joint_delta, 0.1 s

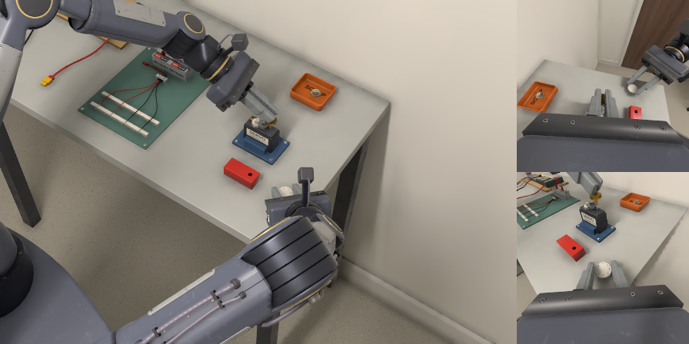R joints 4 58 4 90 77 30 41, 597 -19 25, 38 74 -55, 89 -46 0, 30. L joints 12 51 9 77 41 40 76, 651 100 107, 37 -73 -58, -89 -45 0, 6. Torso joints 483. Camera 24 -586 1174, 39 45 -80, 77 -63 3

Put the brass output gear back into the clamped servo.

R500500500500500500500470 L502504500498500500497494
